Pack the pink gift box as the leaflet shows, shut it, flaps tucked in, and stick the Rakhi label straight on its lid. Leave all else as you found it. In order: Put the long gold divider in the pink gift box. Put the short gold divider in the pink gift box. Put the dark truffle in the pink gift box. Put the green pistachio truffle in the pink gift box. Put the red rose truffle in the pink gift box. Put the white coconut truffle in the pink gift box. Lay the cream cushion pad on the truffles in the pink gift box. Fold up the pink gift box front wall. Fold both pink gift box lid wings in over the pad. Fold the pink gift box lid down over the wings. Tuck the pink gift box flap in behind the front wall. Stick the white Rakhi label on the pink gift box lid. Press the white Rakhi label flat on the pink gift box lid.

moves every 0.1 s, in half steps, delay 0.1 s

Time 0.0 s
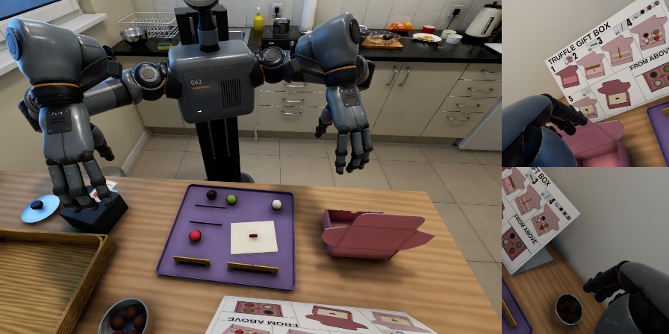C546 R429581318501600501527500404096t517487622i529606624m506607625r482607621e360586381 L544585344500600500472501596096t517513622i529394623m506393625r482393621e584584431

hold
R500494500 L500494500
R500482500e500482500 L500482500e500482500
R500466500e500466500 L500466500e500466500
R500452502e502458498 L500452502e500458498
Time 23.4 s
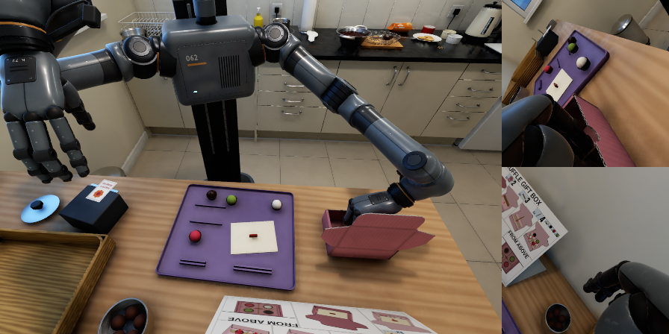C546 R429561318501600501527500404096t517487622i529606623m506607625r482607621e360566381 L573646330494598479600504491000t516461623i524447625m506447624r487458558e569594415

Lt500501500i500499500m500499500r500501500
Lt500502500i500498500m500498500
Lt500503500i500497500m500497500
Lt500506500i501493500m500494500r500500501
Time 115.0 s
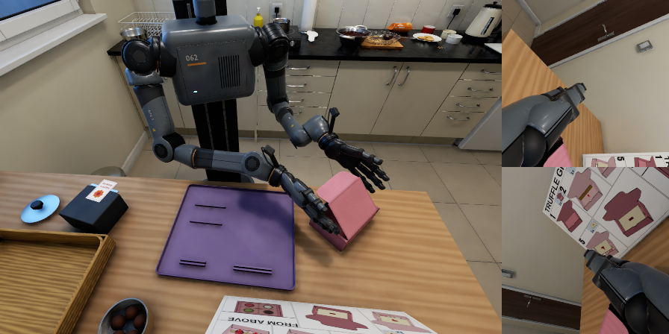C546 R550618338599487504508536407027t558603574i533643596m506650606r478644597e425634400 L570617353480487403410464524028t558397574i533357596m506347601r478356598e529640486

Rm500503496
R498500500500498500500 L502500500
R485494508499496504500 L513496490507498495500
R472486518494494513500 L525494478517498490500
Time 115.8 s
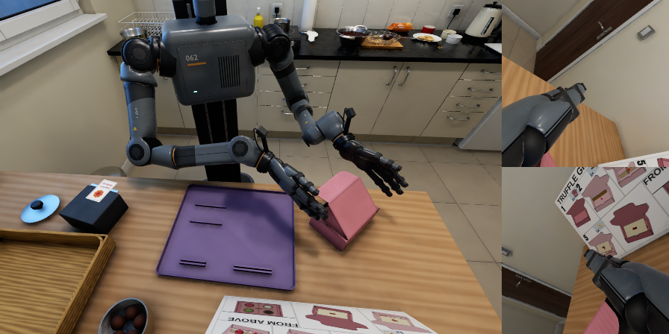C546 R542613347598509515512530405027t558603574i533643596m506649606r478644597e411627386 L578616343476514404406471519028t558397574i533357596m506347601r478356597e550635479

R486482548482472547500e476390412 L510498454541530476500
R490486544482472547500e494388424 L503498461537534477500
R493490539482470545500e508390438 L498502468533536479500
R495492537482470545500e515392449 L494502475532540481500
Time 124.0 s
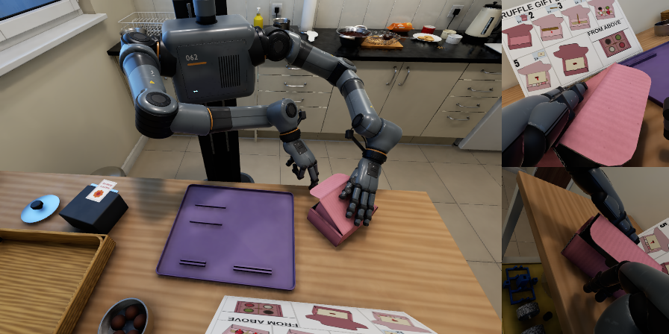C546 R540645376498600503558504419096t517487622i529606624m506607625r487540567e442577364 L571645353467594491517515597029t559397574i533357595m506347601r478356597e585599469

L500526498479500483500t499500500
L500520498484500486500i500503503m500501502
L500514500i499504504
Li500503503m500502502
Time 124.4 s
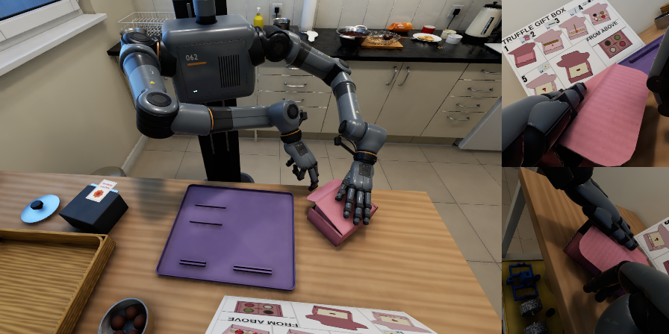C546 R540646376497600504558505419096t517487622i529606624m506607625r487540567e442577365 L572650352480594474520530593029t558397574i533356596m506346600r478356597e583602475

Lt499500500i500501501
Lt500499500i500502501
R502500498 L500508500500500498500i500502502
R507504491502500502500 L500512500495500495500t499500500
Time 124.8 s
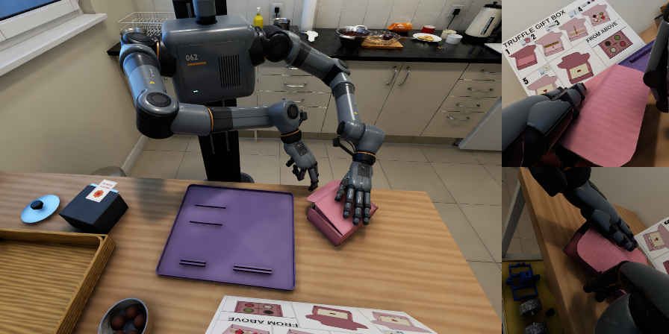C546 R540646376497600504558505419096t517487622i529606624m506607625r487540567e442577365 L572650352480594473520531593029t558397574i533357595m506346600r478356597e583602475

R509506489 L500516500491500491500t500500501i500501502m500502502
R505504493 L502518500488500489500i500502503m500502503
L502516500488500489500t499500500
Lt500499500i500503503
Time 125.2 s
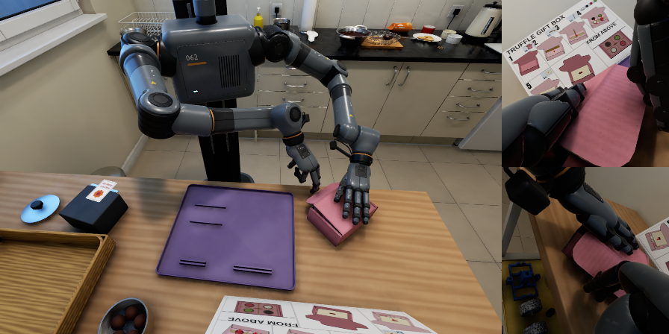C546 R541646374496600505558507419096t517487622i529606624m506607625r487540567e443578365 L572652351486593466522537590029t558397574i533356595m506346600r478356597e581604477

Li500502502
Li500502502
Lt501500500i500502503
R502500498 L498506502i500503503
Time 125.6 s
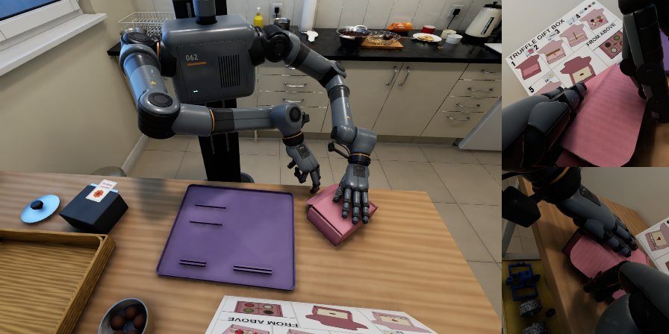C546 R541646374496600505558507419096t517487622i529606624m506607625r487540567e443578365 L573653351488592463523539589029t558397574i533357596m506347601r478356597e581605478

R505502493 L499504504504502501500
R509506489 L497502505508502503500t501500500
R508510487 L497496505515500508500t499500500
R508510487498500498500 L497490506520500513500t499500500m500502502
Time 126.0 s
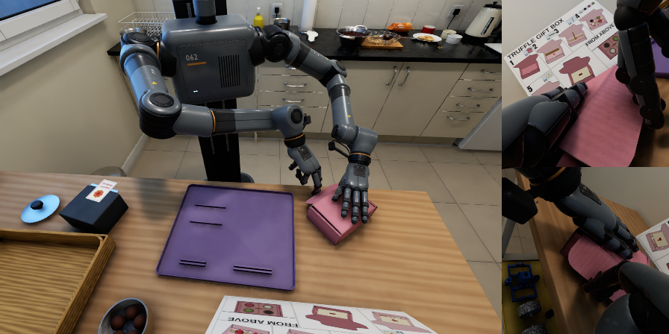C546 R542647373496600505558507419096t517487622i529606624m506607625r487540567e444578365 L572652351487592464523538590029t559397574i533358596m506347601r478356597e581604478

R507506491493500495500e504498501 L497484506527500517500t497499500
R507500491493500495500 L497478505531500520500t495498500i500502502
R507494491495500495500m500501500 L499476504533500522500t498499500i500501501
R505488491495500495500 L498474502531502522500i500498498m500503503
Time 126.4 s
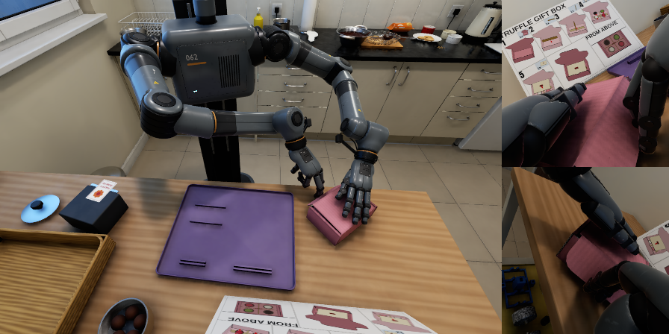C546 R544648371499600501558502419096t517487622i529606624m506606625r487540567e444578366 L571648354473595483518522596027t557396574i533360599m506346600r478356597e584600474

R505484493491500495500 L500474500531500522500
R505480491489500493500m500502499 L500474500531500520500m500504503
R505482491487500492500 L502474498531500520500i500499499m500503503
R507484491486500488500m500503499 L503474495531500522500m500504504
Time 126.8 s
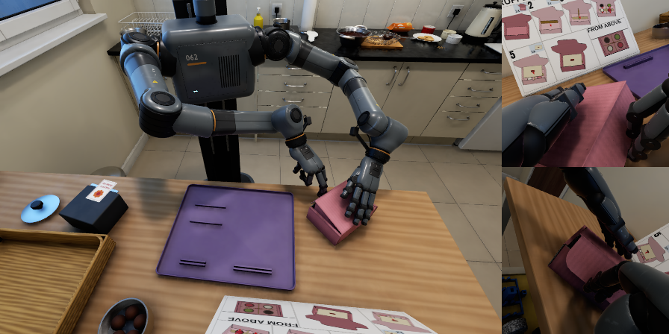C546 R545644369504600495558493419096t517487622i529606624m506606625r487540567e444577365 L570642354458591504516503599028t557396574i533358597m506347600r478356597e586597466

R509488489484500486500 L503474494531500522500
R508492487482500486500 L503476494531500520500m500504504
R510498486480500487500m500503500e502504502 L503478494527502519500m500504505
R510502486480500485500e506504503 L503484494522502515500
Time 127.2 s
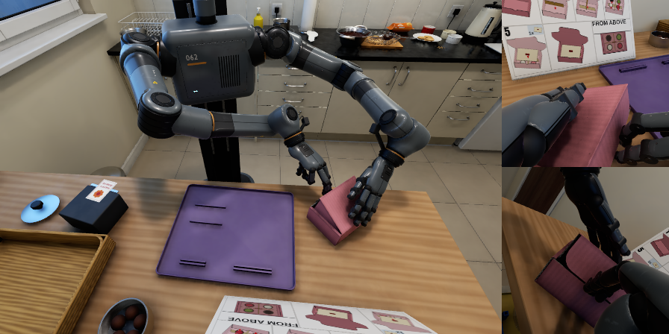C546 R547642366513597481557477421096t517487622i529606624m506606624r487540567e443577365 L571636354444579524517483597027t557396574i533357596m506348601r478356597e586595455

R507504491482500486500m500504500 L503488495518500512500
R505504493486500490500i500501500m500505499 L502492498513500506500m500504504
Rm500506499 Lm500503504r500499499
R501500496498500498500m500507499 Lr500499499
